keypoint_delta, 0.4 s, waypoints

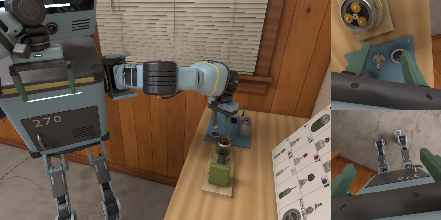R -318 245 549, 0 100 0, -92 0 -40, 110. L 220 504 775, 0 100 0, -66 0 75, 52. Base. Camera 615, -1 48 88, 100 1 0

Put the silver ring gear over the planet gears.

R500500500 L504544568496500503503500495 B500500500
